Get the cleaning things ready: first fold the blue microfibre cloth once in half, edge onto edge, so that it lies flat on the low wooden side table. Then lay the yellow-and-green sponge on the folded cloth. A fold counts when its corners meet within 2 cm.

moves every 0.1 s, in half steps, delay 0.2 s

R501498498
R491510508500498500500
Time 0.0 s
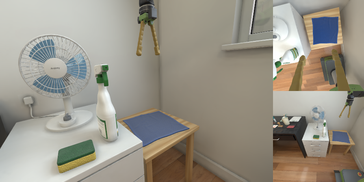C513 R512492402500600500582500557096e617379315

R479528524502492501496
R465548539503488502500
R457558550502486504491
R449566557502484504500
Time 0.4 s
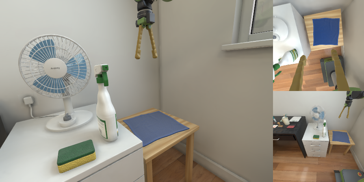C513 R508498407499600501579500561092e612382320

R448570561504482505487
R448570558504482505500
R448570561505482504488
R446572562505482504500
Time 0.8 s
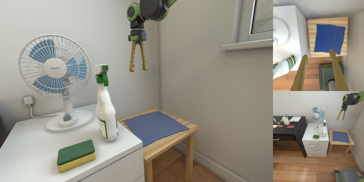C513 R496514420496600502571502571075e599391332

R446572562504482505488
R448570561504482505500
R447572563504480505488
R447572560504482505500
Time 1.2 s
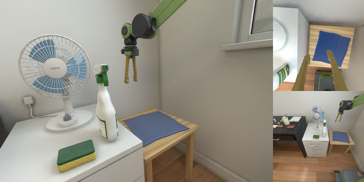C513 R485530434493600503560501580059e587406345

R447574560504482505490
R449576557505482504500
R453580555506482505500
R456584552505482506500
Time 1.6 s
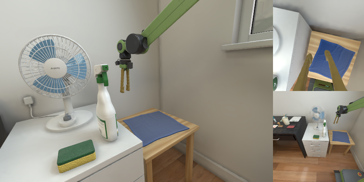C513 R473547447490599504548501588045e576423356

R459588547504482505500
R465592539502486504500
R471594531502490504500
R481590521
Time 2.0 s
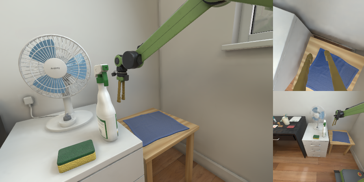C513 R464567458486599505536500593045e568444365

R490576510502498501500
R498554503
R500538500
R501520498
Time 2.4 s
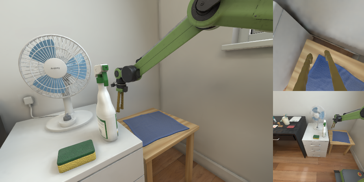C513 R462585461485599505534500594045e565458369

R500506500
hold
hold
hold
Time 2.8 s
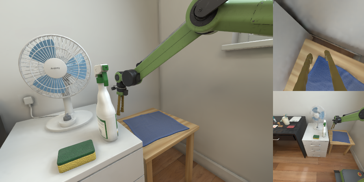C513 R462588461485599505534500594045e564460370

hold
hold
R500494497
hold
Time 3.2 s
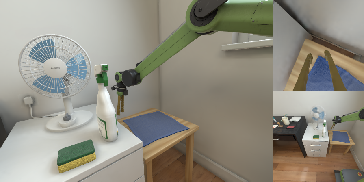C513 R462588461485599505534500594045e564460370

hold
hold
hold
R512512494500498497500
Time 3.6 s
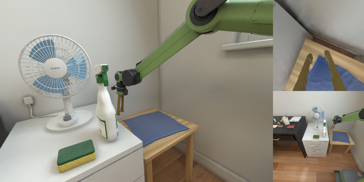C513 R462587461485599505534500594045e564459369

R523528490499496494500
R527540488499496494500
R527542488498494496500
R520540490498496496500
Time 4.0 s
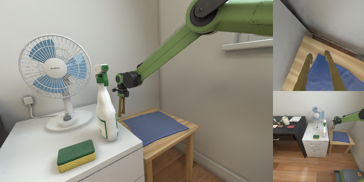C513 R465593459488599504532500595045e564460370

R512534494
R505526496
R503520500498500499478
R499510502
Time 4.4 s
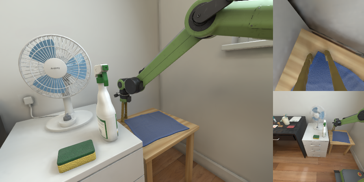C513 R468601458490599503530500595045e564464371

R499506502500500500490
R497506500500500500490
R496506499499498502490
R494506498499500502490
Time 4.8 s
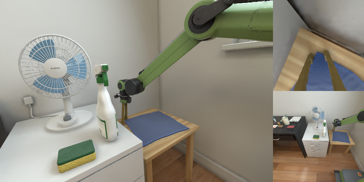C513 R468601458491599504530499595033e563465371

R494506498499500502490
R495506496499500502490
R497506498499500502490
R497506498499500502491
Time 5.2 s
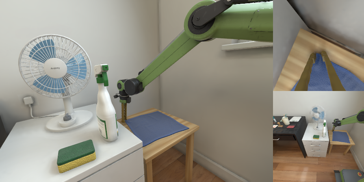C513 R468601458490599504530499595017e563466371

R497506498499500502494
hold
hold
hold
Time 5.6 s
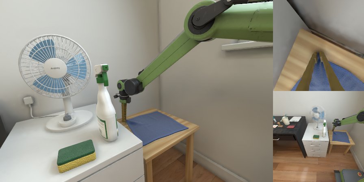C513 R468602458490599504530499595005e563466371

R501488498497498500500
R507470498498494499500
R518452499500488500500
R530440500501484498500
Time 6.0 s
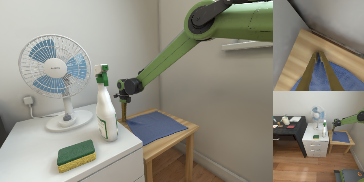C513 R468599458491600503528500596004e564464371

R549438502500482497500
R562442502500480497500
R575448504500478497500
R578460504499478494500
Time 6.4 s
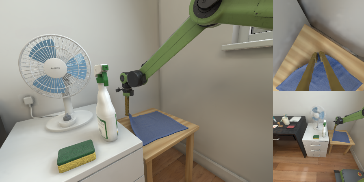C513 R478587458492600502515499599004e570449370

R584472506499478494500
R588480504501478496500
R589490505501478496500
R588502504499478494500
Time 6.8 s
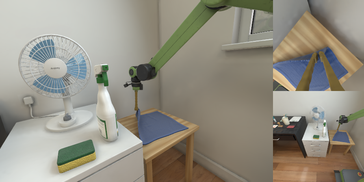C513 R496580459494600501498499600004e578437370

R586514503499478494500
R583524503499478494500
R573536503499480494500
R563546503500482497500
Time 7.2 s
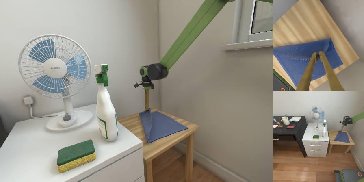C513 R515583460497600500481499598004e585432372

R546550502500482497500
R530548503501486496500
R514538501501490496500
R507526498500494497500
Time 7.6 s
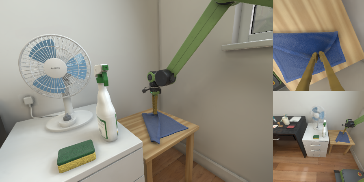C513 R526594460499600500469499595004e587436377

R501514498
R500502500500498500500
hold
hold
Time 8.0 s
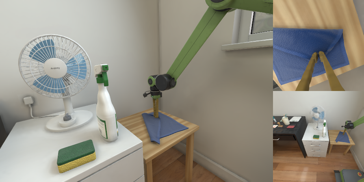C513 R527598460500600500466500594004e586439378

R500496500500500500515
R500494500500500500530
R503490500
R504486501
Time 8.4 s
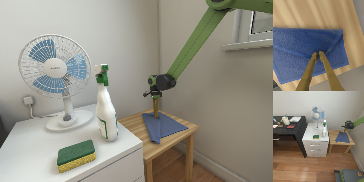C513 R527598460500600500466500594007e586439378

R504470501
R506452499
R504446485500506500500
R499456469500514500500
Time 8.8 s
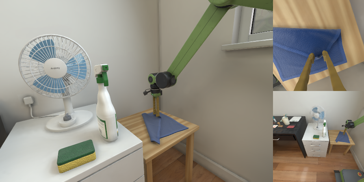C513 R527592461500600500466500594034e588434376

R493472450500524500500
R490486437500532500500
R488496430500534500500
R489498429500536500500
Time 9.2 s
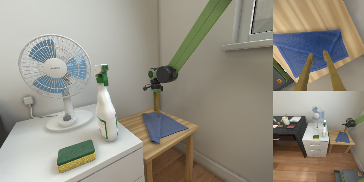C513 R526586451500600500482500598034e588426370

R490500427500536500500
R490500427500536500500
R489500429498536499500
R490500430498536499500
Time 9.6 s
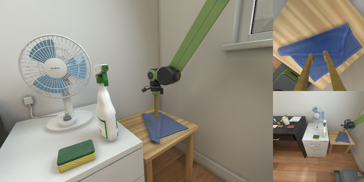C513 R523586435500600501510499600034e585421363

R489502429499536502500
R489500429499536502500
R489500429498536499500
R489500429498536499500
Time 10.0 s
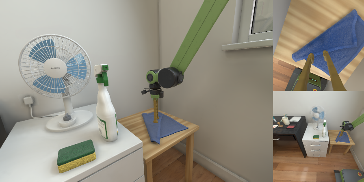C513 R521586419500600501537500593034e582418357

R490500427500536500500
R490500430500536500500
R491500433499534502500
R490500440499530502500
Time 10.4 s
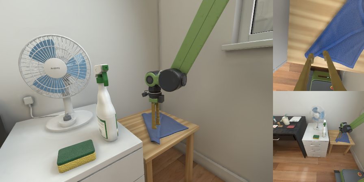C513 R518587404500600501561499579034e579415350

R493500452498520499500
R495500466498508499500
R498498483
hold
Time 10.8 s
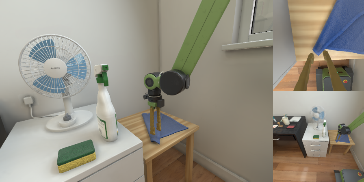C513 R517587393500600501572499569034e577413345

hold
hold
R502522497500514500500
R505546496500528500500
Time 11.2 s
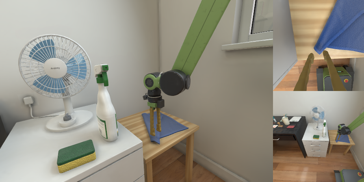C513 R516587393500600500572500569034e577413345

R505556496500530500500
R505550496500524500500
R502542497500514500500
R501530498500504500483
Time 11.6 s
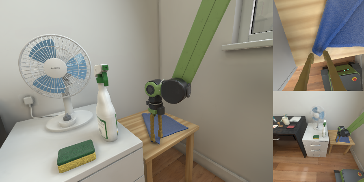C513 R517598392500600500584500554034e572421349

R501514498
R500510497500500500490
R501510496499500502490
R499510494498500503490
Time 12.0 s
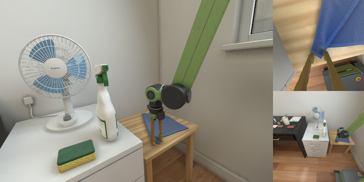C513 R518601392501600501585499552030e570423349

R499508494496500502490
R499508494497500500490
R498510496499498502490
R498510496499498502493
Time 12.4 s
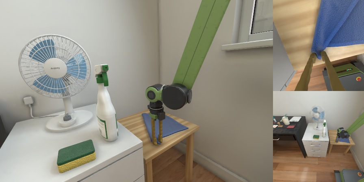C513 R518601391501600501586499552015e570423349

R500508497497500500494
R497508498
hold
hold
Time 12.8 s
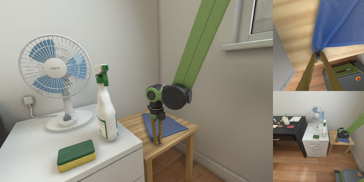C513 R518601391501600501585499552005e570423349

hold
R500492503499496502490
R502474507499492502500
R506452512499488502500
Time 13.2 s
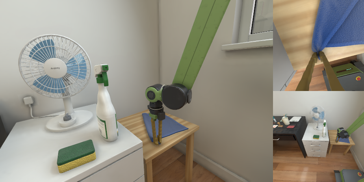C513 R518601391501600500585499553004e571423349

R511434518500482500500
R522428524502478501500
R535428529502476501500
R550440533500476500500
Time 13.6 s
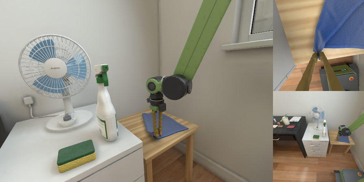C513 R521588396500600500578500563004e579413347

R563454536500476500500
R574470538500476500500
R579484538501476498500
R581496539501476498500
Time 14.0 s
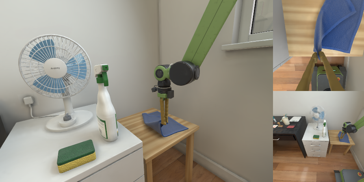C513 R534578403499600499565501576004e590405348

R579504538501476498500
R578514539501476498500
R575526537501476498500
R566538535501476498500
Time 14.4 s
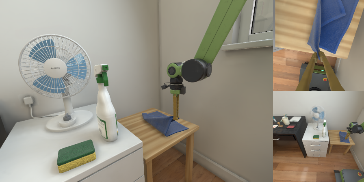C513 R551579412500600500551500586004e598404354

R553548533501478498500
R535552527500480500500
R520548520500484500500
R509536512501488498500
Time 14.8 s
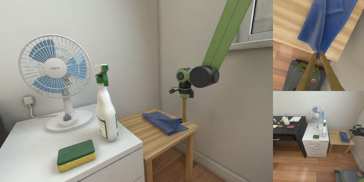C513 R563590419499600500536500593004e600411364

R504528508501492498500
R503514502
hold
hold
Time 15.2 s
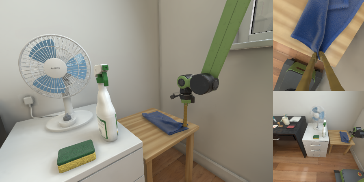C513 R564596421500600500530500595004e598416368

hold
R509506504
R518512506500500500516
hold
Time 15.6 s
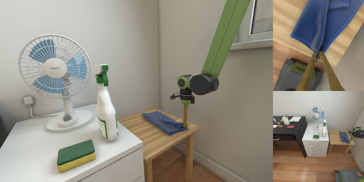C513 R565597421500600500530500595004e599417369

R503498500500498500530
R503492500
R506486499500500500500
R507470498
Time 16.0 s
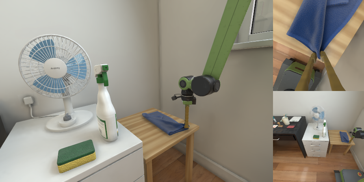C513 R567597421500600500530500596022e599417370

R504452498500502500500
R496446509500506500500
R482454527500514500500
R465472546500524500500
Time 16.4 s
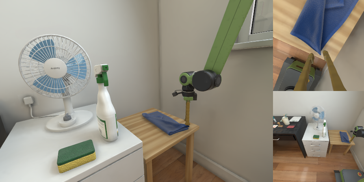C513 R567589422500600500532500595034e603411365

R452488564502532501500
R444498573502538501500
R443500575502538501500
R444502573502538501500
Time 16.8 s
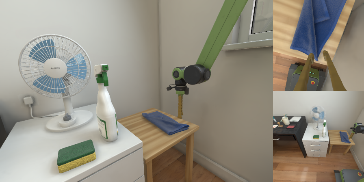C513 R558585435500600500552500585034e601413367

R446502574502538501500
R445502576502538501500
R444502573502536501500
R452502564502532501500
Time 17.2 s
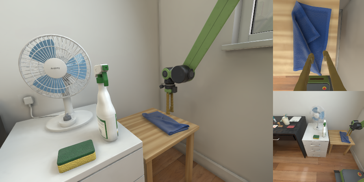C513 R546586452500600499574500567034e597422373

R458502556502528501500
R469502541502518501500
R479500527503510500500
R490498513
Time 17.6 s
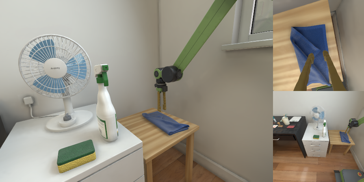C513 R536587464500600499586500551034e593430377

hold
hold
hold
hold
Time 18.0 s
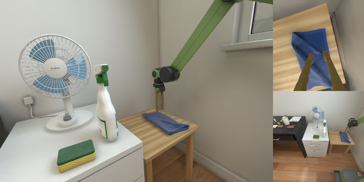C513 R535587466501600500587499549034e593432378

hold
R503498500
hold
hold
hold
